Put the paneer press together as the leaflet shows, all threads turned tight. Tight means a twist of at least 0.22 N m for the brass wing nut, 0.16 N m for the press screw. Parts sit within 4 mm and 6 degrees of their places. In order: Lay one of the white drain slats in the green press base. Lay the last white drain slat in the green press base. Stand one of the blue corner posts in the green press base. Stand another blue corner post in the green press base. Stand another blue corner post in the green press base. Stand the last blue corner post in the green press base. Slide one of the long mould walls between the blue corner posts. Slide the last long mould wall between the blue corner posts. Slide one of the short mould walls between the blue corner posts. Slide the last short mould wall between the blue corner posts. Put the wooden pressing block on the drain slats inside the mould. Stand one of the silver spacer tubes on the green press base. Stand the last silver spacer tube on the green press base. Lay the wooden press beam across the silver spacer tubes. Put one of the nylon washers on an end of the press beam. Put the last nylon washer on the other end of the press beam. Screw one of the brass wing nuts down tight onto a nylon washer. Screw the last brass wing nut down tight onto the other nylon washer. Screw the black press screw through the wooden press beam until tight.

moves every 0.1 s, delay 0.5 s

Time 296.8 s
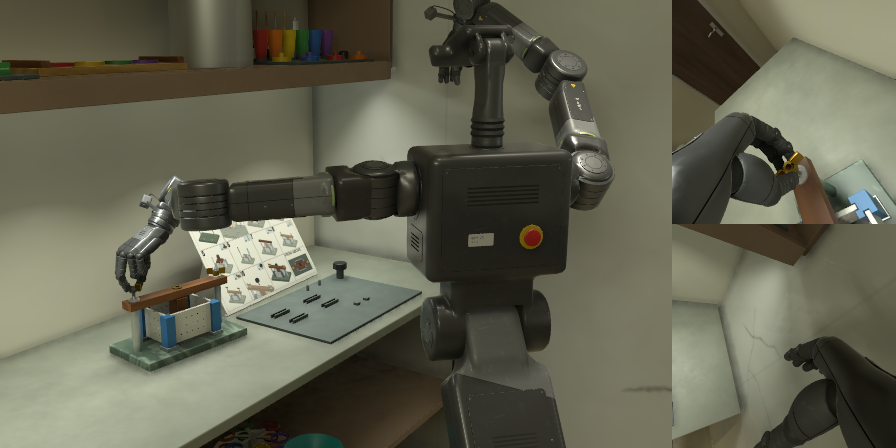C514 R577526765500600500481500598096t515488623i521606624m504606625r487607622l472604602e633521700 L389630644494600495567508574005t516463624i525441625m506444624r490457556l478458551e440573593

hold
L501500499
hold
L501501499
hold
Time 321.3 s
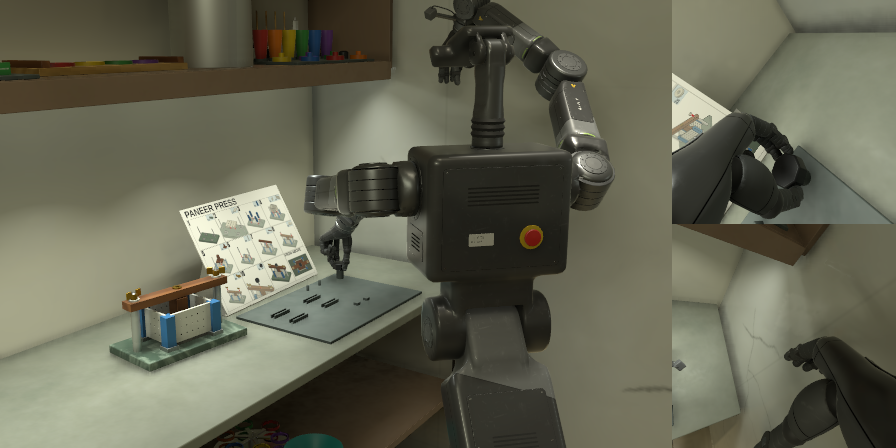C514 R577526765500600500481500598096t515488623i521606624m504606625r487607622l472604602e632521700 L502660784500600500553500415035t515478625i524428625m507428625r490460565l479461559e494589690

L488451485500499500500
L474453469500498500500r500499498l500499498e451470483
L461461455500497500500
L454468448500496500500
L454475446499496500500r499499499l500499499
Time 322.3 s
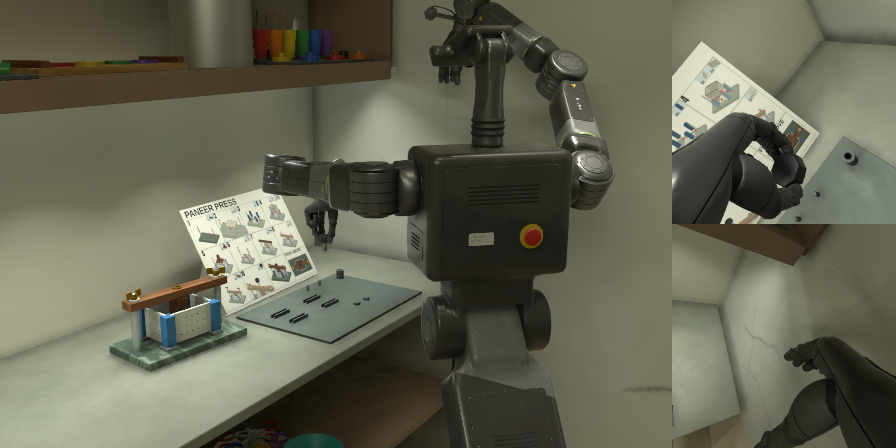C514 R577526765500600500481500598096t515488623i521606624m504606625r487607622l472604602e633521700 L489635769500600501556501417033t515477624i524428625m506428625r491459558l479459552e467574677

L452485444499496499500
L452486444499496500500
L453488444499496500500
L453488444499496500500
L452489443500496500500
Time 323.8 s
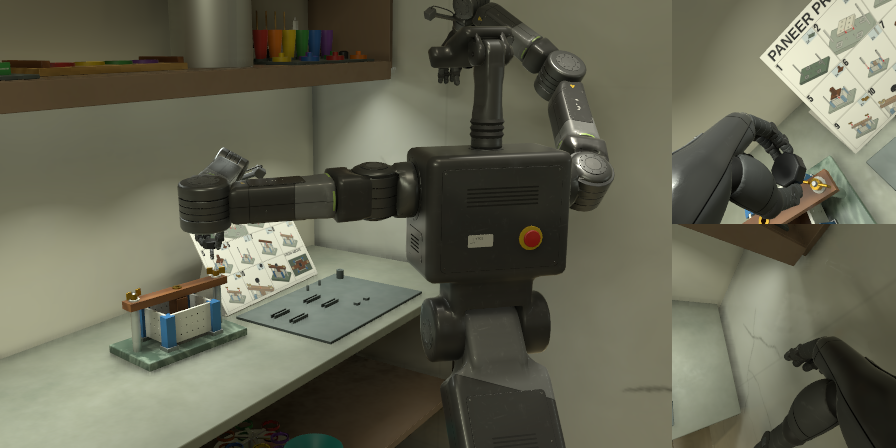C514 R577527765500600500481500598096t515488623i521606624m504606625r487607622l472604602e632522700 L423617684500600500571500430033t515477624i524428625m506428625r490458556l478459551e442573588

L501510500
hold
hold
hold
hold
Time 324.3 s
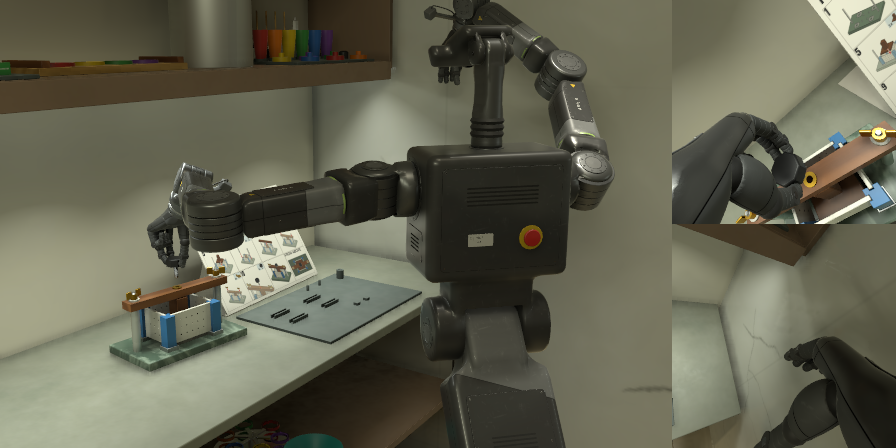C514 R577526765500600500481500598096t515488623i521606624m504606625r487607622l472604602e632522700 L408622665500600500574500433033t515477624i524428625m506428625r490458556l478459551e448576573

hold
L501498501
L502498502
hold
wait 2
L502499498501500500500
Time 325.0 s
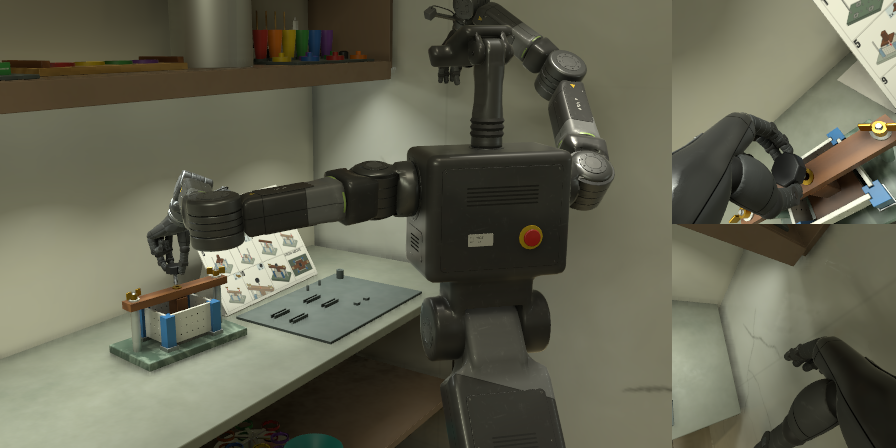C514 R577526765500600500481500598096t515488623i521606624m504606625r487607622l472604602e632522700 L408625665500600500574500433033t515477624i524428625m506428625r490458556l478459551e448576573

L502500498
L502500498
hold
Lt501478494i498512497r500499499
hold
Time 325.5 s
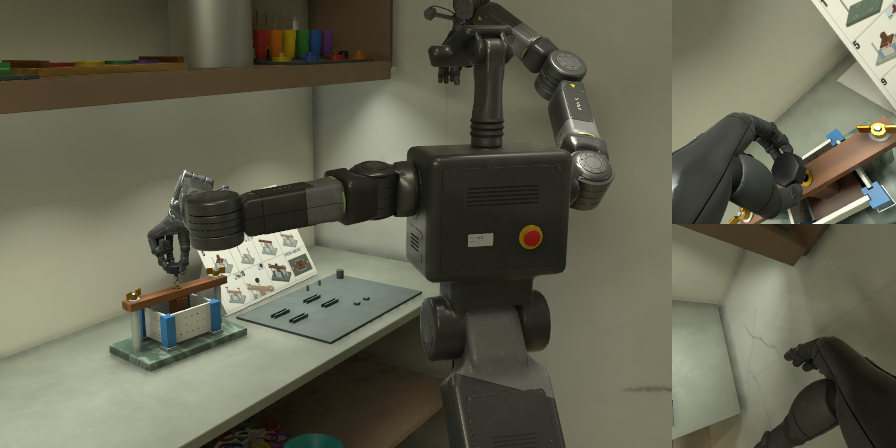C514 R577526765500600500481500598096t515488623i521606624m504606625r487607622l472604602e632522700 L408625665500600500574500433033t515477624i524428625m506428625r490458556l478459551e448576573

hold
L501498500500500499500
hold
L502500501
L502502501
L502504500
L501505500
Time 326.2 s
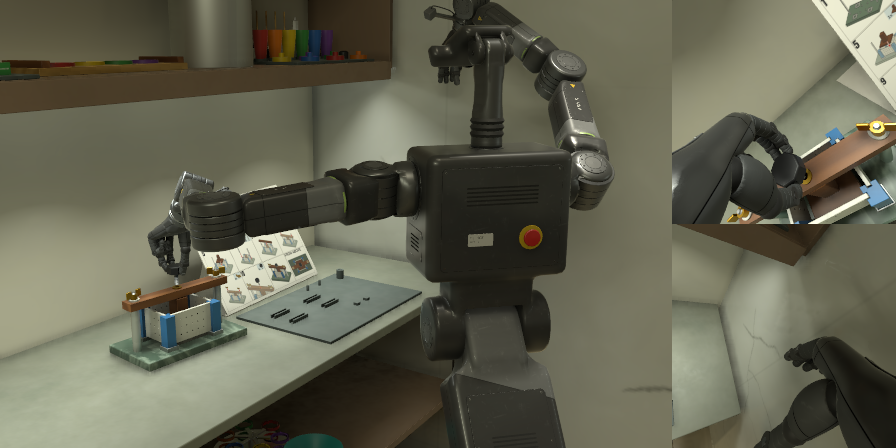C514 R577526765500600500481500598096t515488623i521606624m504606625r487607622l472604602e632522700 L408625665500600501574500433033t515477624i523429625m506428625r490457556l478459551e449576572

L501504500
L501498500
hold
L500499500
hold
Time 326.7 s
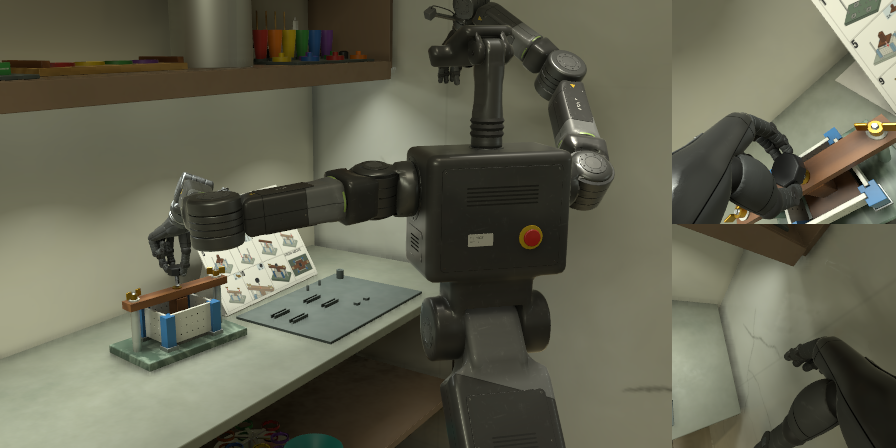C514 R577526765500600500481500598096t515488623i521606624m504606625r487607622l472604602e632522700 L408626665501600501574500433033t515477624i523429625m506428625r490457556l478459551e449576573

hold
hold
Re499500500 L502498500500516500500e501490496
Re499500500 L502499500501531500500e502483496
L500499499501541500500
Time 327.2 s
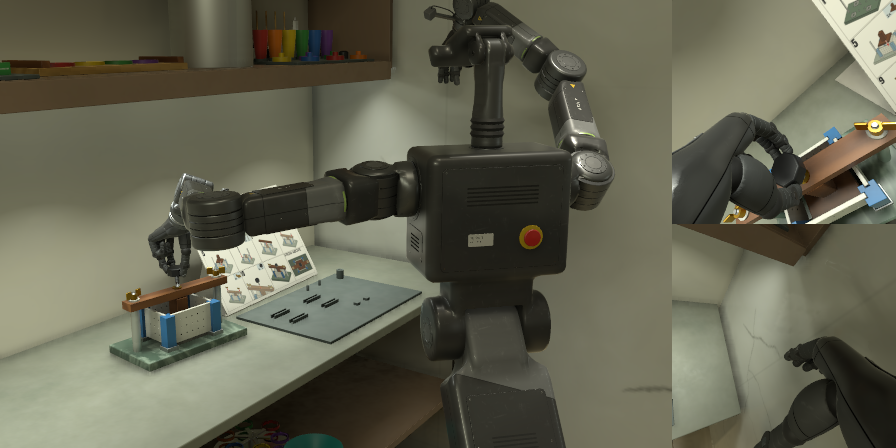C514 R576526765500600500481500598096t515488623i521606624m504606625r487607622l472604602e632522700 L408627665501600501574500433033t515477624i523429625m506428625r490457556l478459551e449575573

L500499499501542500500
L501499500501542500500
L501500501501545501500
L502500501501548501500
L502498501501543501500
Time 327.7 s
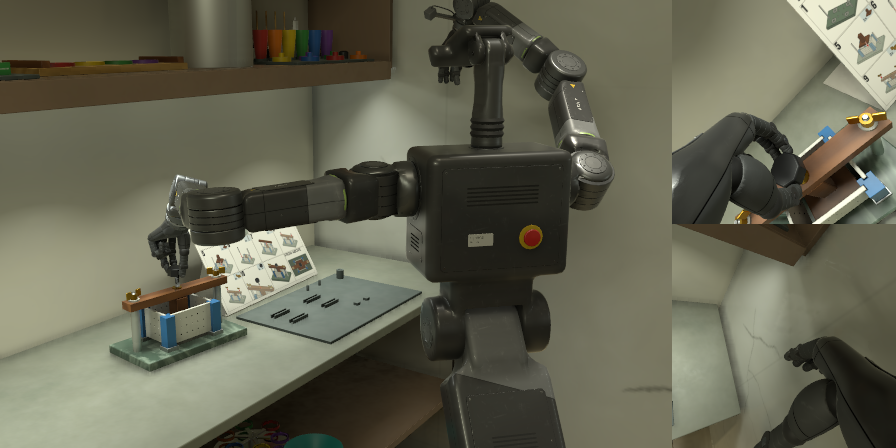C514 R577526765500600500481500598096t515488623i521606624m504606625r487607622l472604602e632522700 L409627665501600500560500420033t515477624i523429625m506428625r490457556l478459551e449572572

L502495500500526500500
L502494500500509500500
hold
hold
hold
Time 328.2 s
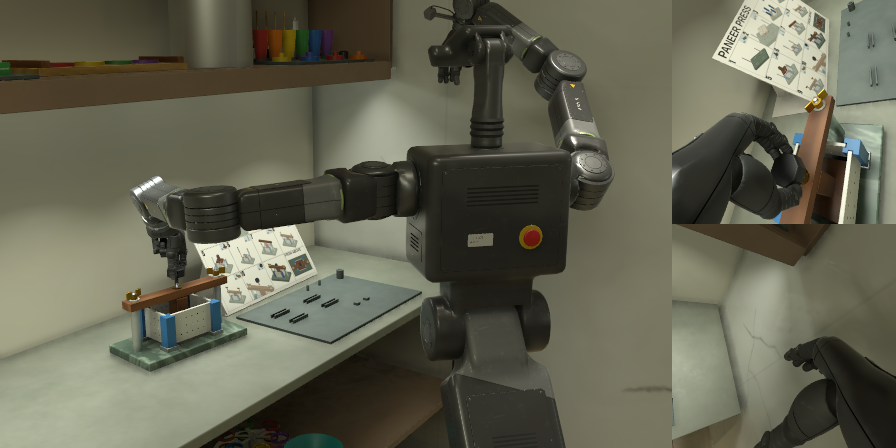C514 R576526765500600500481500598096t515488623i521606624m504606625r487607622l472604602e632522700 L408627665501600501491501400033t515477624i523429625m506428625r490457556l478459551e446574577

hold
L502497502500500501500t501481495i499509498m500508498
L502499504499500502500t500493499i500503500m500503500
L502499506t499500500i500499500m500499500
L501499507t500500499i500498500m500498500
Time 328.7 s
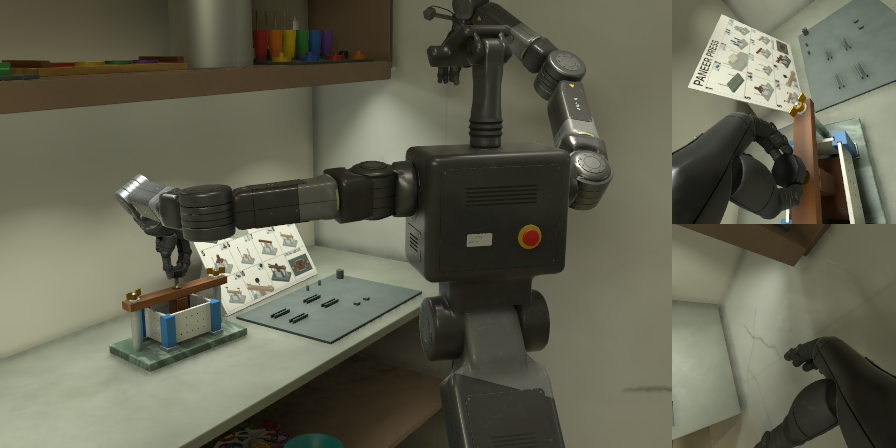C514 R576526765500600500481500598096t515488623i521606624m504606625r487607622l472604602e633522700 L408627665501600501469501405033t515477624i523429625m506429625r490457556l478459551e444574582

L496499512500499500500t500499500i500497500m500497500
L492500517500497500500t500498499i500496500m500496500
L492500519500497500500t498497499i500496500m500496500
L496500519500496500500i500498500
L503500516500496500500t500491499
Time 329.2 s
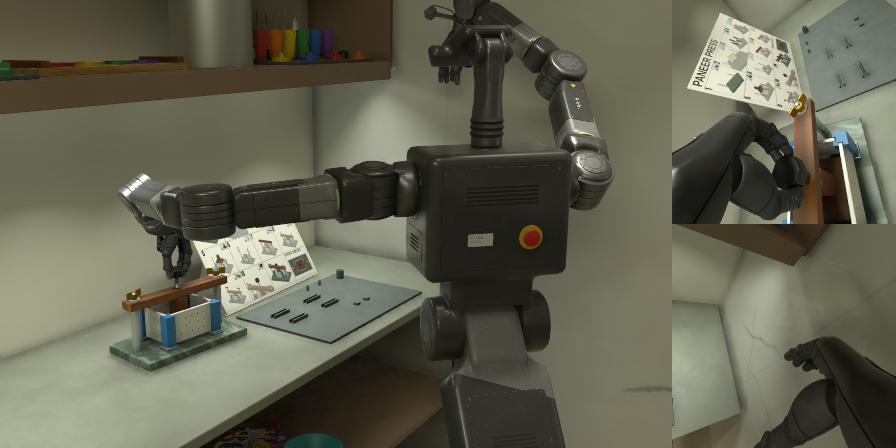C514 R577526765500600500481500598096t515488623i521606624m504606625r487607622l472604602e633522700 L408627666500600500469500405038t515482625i523429625m506429625r490457556l478459551e444573583

L510499513500496500500t502490500
L516499507499497500500t505490500
L519500502499496501500t507492500e503503492
L521500495499496500500t511496500e505505486
L520501489499496500500t512502501
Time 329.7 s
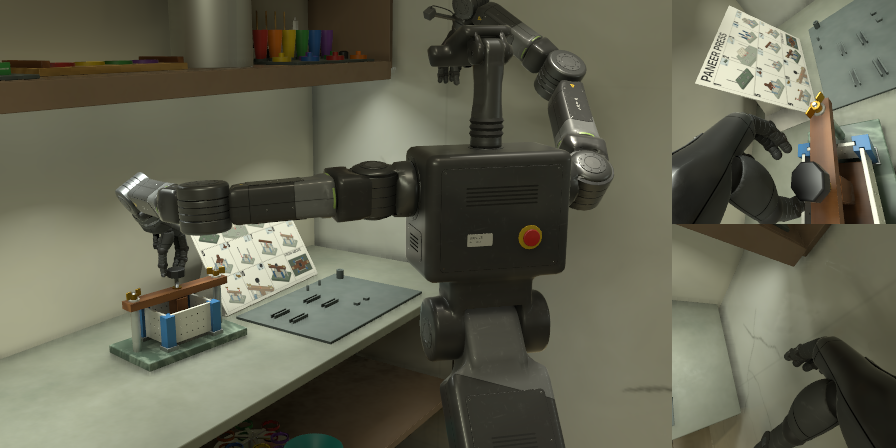C514 R576526765500600500481500598096t515488623i521606624m504606625r487607622l472604602e633522700 L405627673500600501473501404050t512489624i523424625m506424625r490457556l478459551e441573589

L514501483500496500500t510507502
L506503481500495500500t506510502
L497502482500495500500t502510501
L491502486499496500500t499510501
L486501492499496500500t497507500
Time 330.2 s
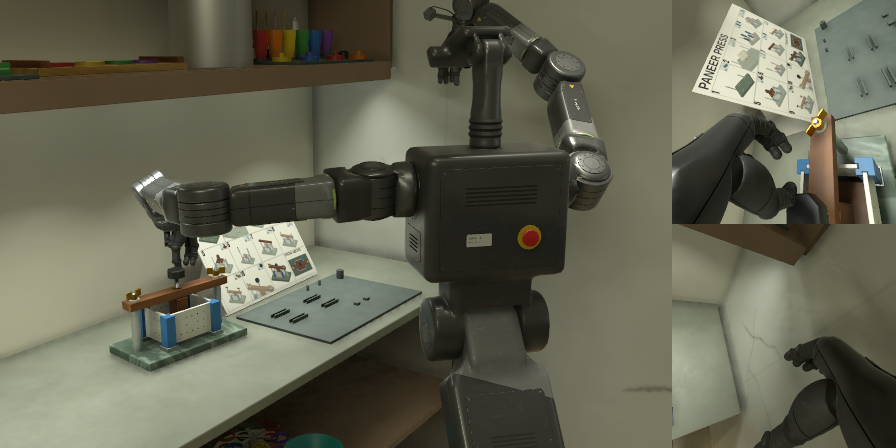C514 R577526766500600500481500598096t515488623i521606624m504606625r487607622l472604602e633522700 L411627677500600500478500402033t513472622i523424625m506424625r490457556l478459551e442573588

L482500496500496500500t494506500r500500501
L480500501500496500500t493504500
L481500506500497501500t492500500
L486500512500497501500t491495500
L492500515500497501500t492492500
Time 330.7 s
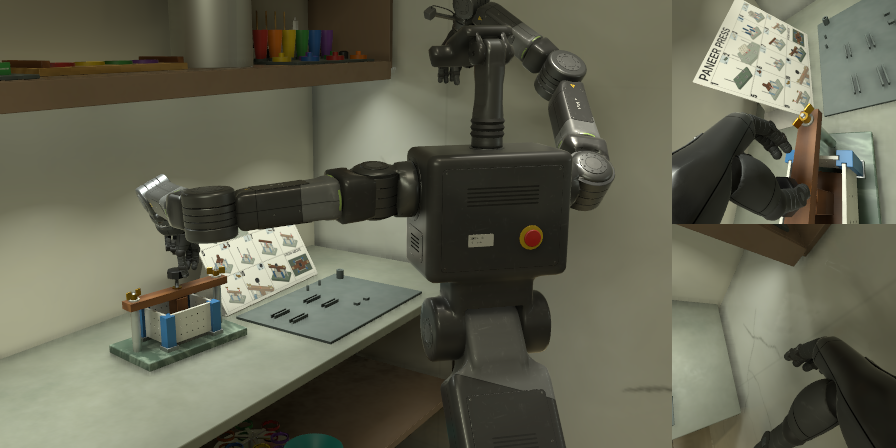C514 R576526765500600500481500598096t515488623i521606624m504606625r487607622l472604602e632522700 L412627669500600500485500401043t523482624i523424625m506424625r490457556l478459551e445574580

L500499516500497500500t494491500
L507499515500497500500t498491499
L514499511500497500500t501492499
L519499507500496500500t505492500
L522499501500496500500t509494501
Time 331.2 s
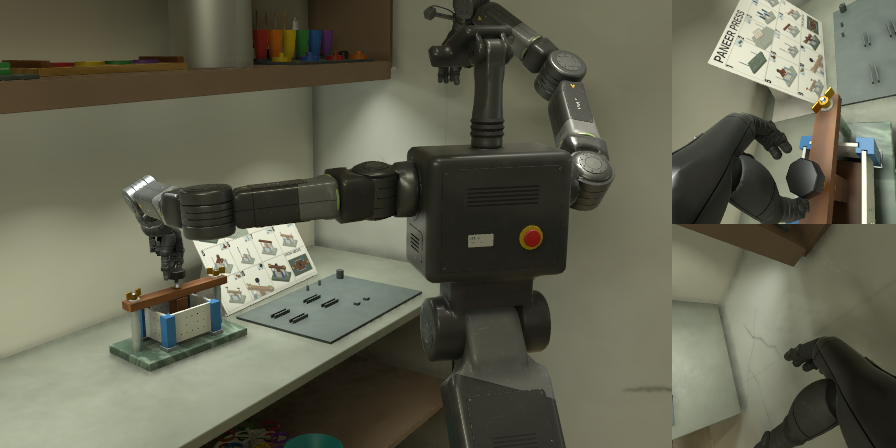C514 R576526765500600500481500598096t515488623i521606624m504606625r487607622l472604602e632522700 L404628670500600500491500400052t515491624i523424625m506424625r490457557l478459551e443574583

L523499495500496500500t512497501
L520500488499496500500t516505502
L512501483499495500500t513511502
L502502481500495500500t509514502
L493502483500496500500t504514502
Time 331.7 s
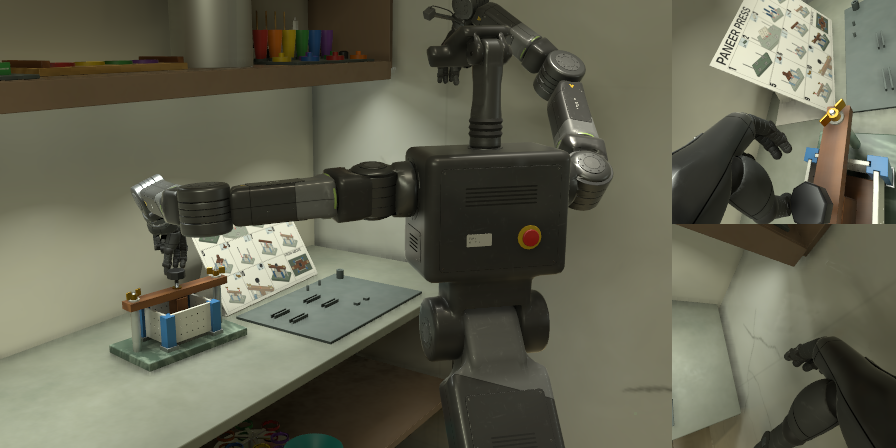C514 R576526765500600500481500598096t515488623i521606624m504606625r487607622l472604602e633522700 L406628676500600500497500400040t501479622i523424625m506424625r490457557l478459551e442573586

L486501487500496500500t500510501e502503494
L484500492500497500500t497507500l500500501e500503499
L489499497500498500500e500503500
Lt494500500
Lt493497500
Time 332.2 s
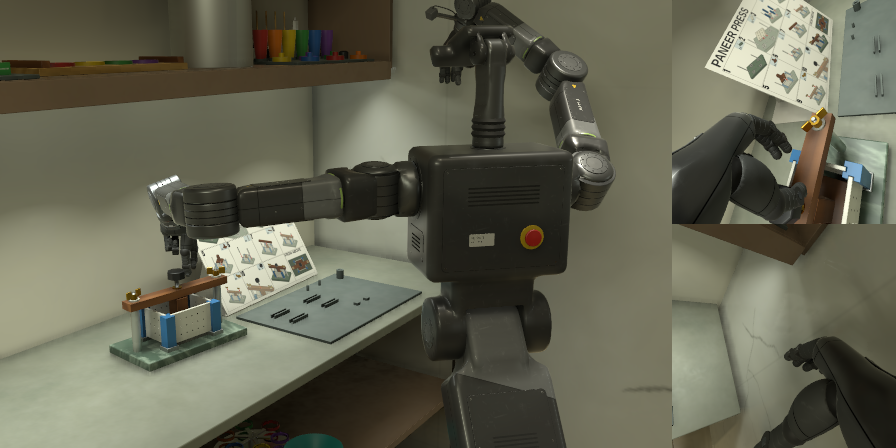C514 R577526765500600500481500598096t515488623i521606624m504606625r487607622l472604602e633522700 L413628671500600500503500400041t521480624i523424625m506424625r490457557l478459551e445573579

Lt492495500
Lt492493500
L497499502t493492500
L490499504500499500500t494491500
L486500508500498500500t496490499
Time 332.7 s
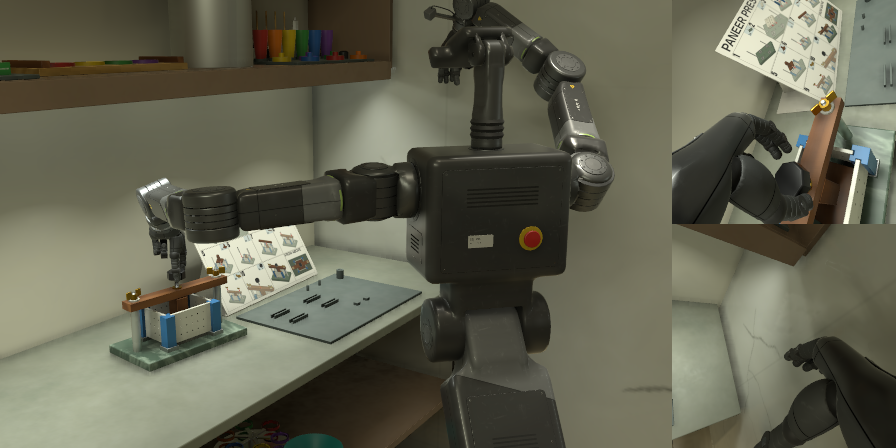C514 R577526765500600500481500598096t515488623i521606624m504606625r487607622l472604602e632522700 L408629668500600500507500400052t521491624i523424625m506424625r490457557l478459552e446574578

L487500512500497500500t497489499
L494499515t500490499
L502499516500498500500t502492499
L509499514500498501500t504495500
L515499511500497501500t506496500
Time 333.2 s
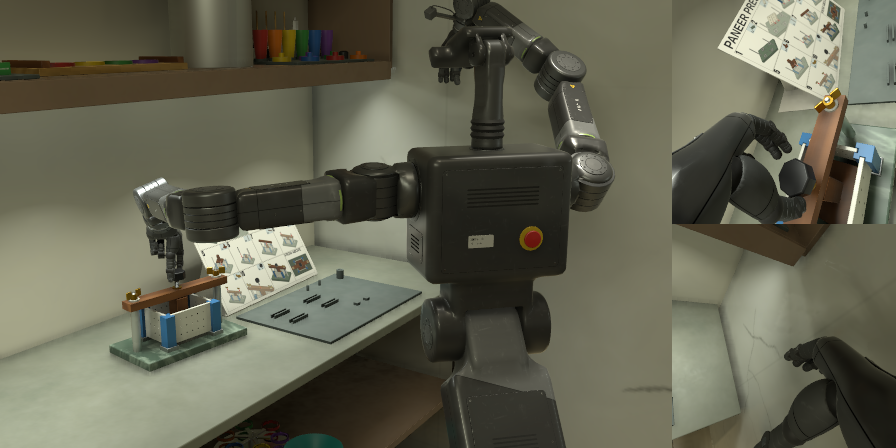C514 R577526765500600500481500598096t515488623i521606624m504606625r487607622l472604602e632522700 L405629668500600500508500400050t512489625i523424625m506424625r490457557l478459552e445574579

L520499507t508498500
L524499502500497499500t511501501
L524500494500497499500t513506502
L519501486500497500500t513512503
L509502482500497500500t509515503
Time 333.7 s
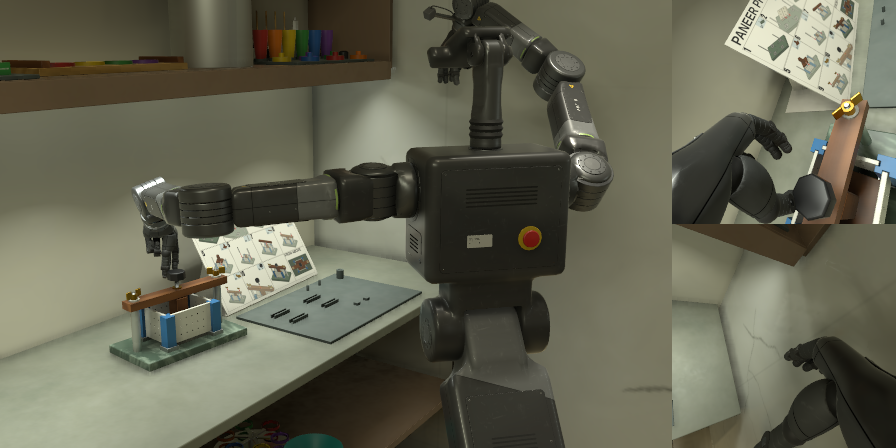C514 R576526765500600500481500598096t515488623i521606624m504606625r487607622l472604602e632522700 L403629674500600500512500401041t507480623i523424625m506424625r490457557l478459552e443573584

L500502482500497500500t504515502
L492501485500497499500t499510500
L487500489500498500500t497505500
Re500500501 L484500494500498500500t495502500e500504500
L482499499500498501500t494499500
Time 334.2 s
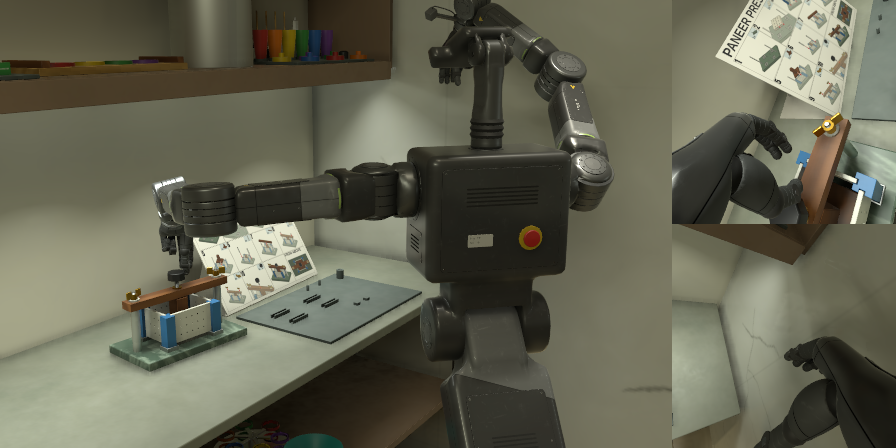C514 R577526766500600500481500598096t515488623i521606624m504606625r487607622l472604602e632522700 L412629675500600500515500401037t520476624i523424625m506424625r490457557l478459552e444572581

L483499504500498500500t493496500
L485499509500498500500t492493500
L492499514500498500500t494491499
L499499517500498501500t497490499
L507499516500497501500t500490499
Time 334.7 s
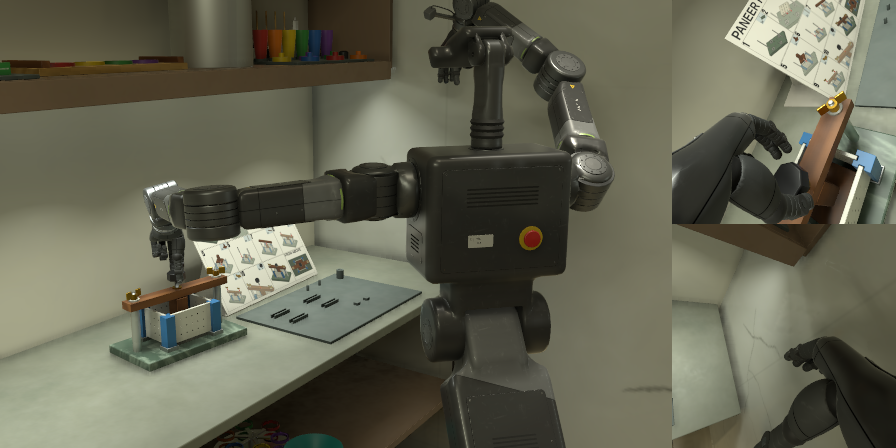C514 R577526765500600500481500598096t515488623i521606624m504606625r487607622l472604602e632522700 L407629668500600500520500402052t522492625i523424625m506424625r490457557l478459552e446573577

L515499514t503491500
L520499510500498500500t507492500
L524499506500498499500t511494501
L525499500500497499500
L523500492500496500500t514508503
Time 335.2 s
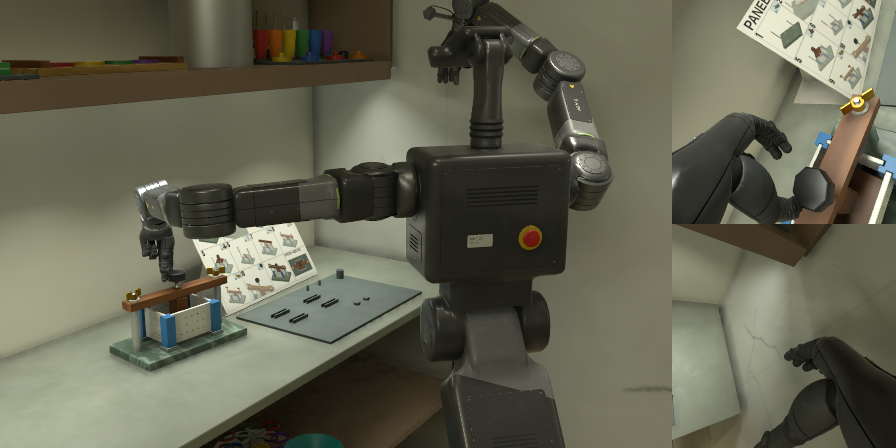C514 R576526765500600500481500598096t515488623i521606624m504606625r487607622l472604602e632522700 L401630672500600500524500403048t509487624i523424625m506424625r490457557l478459552e444573582

L514501484t514514503
L503502481500497500500t509516502
L493502482500497499500t505514501
L488501487500497499500t499508500r500501500e502505493
L485500492500498500500t497505500e501504498
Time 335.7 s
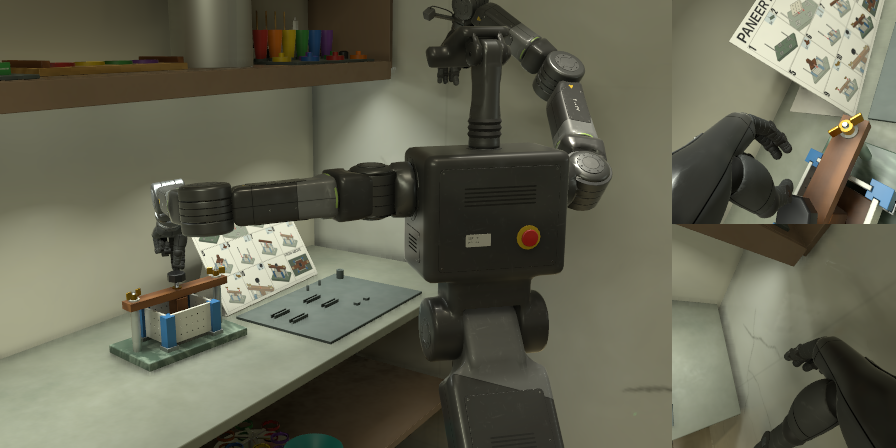C514 R577526766500600500481500598096t515488623i521606624m504606625r487607622l472604602e633522700 L408629677500600500527500404030t511469622i523424625m506424625r490457557l478459552e444572582

L483499497500498501500t495501500e499502503
L483499502500498501500t494498500
L484499507500498501500t493494500
L489499512500498500500t492490500
L496499516500498500500t493488500
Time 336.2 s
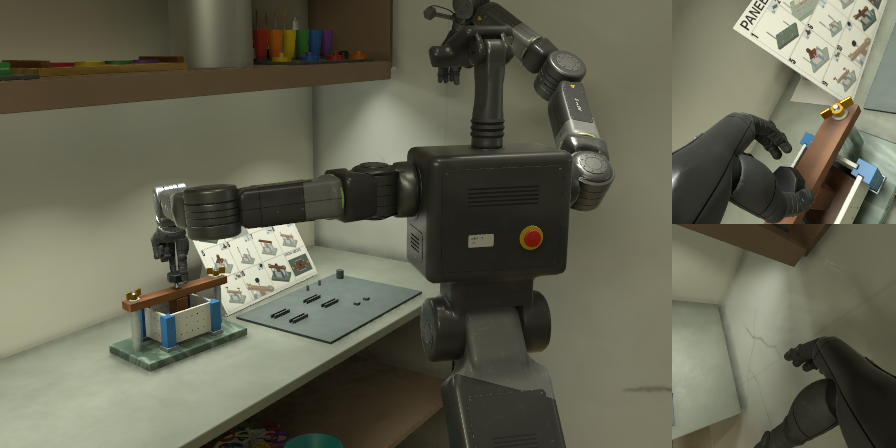C514 R576526765500600500481500598096t515488623i521606624m504606625r487607622l472604602e632522700 L408630669501600500532500405049t525489624i523424625m506424625r490458557l478459552e447572576

L505499518500498500500t496487500
L513498517500497501500t500488500
L519498514t505489500
L524498509501497500500t510492500
L525499503t516497501
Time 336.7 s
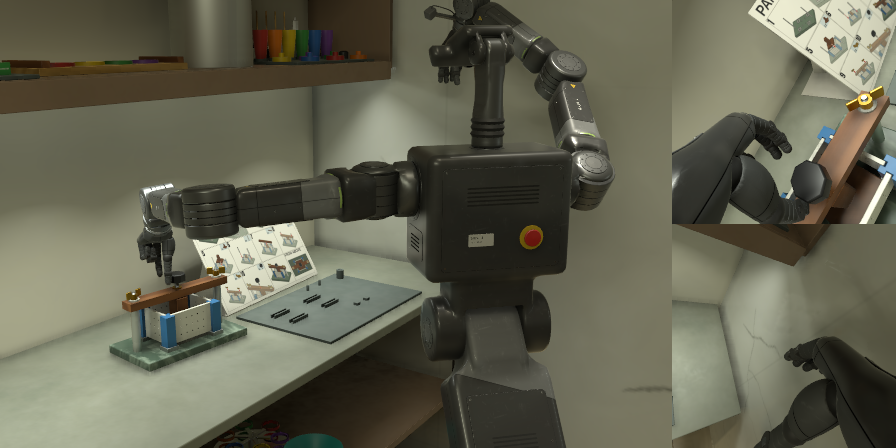C514 R576526765500600500481500598096t515488623i521606624m504606625r487607622l472604602e632522700 L400631669500600500535500406053t514492624i523424625m506424625r490458557l478459552e445573579

L524500495500497499500t517507503
L516501487499497500500t513514503
L506502483500497500500t507516502
L496501482500497500500t503513501
L490501485500497499500t500510501
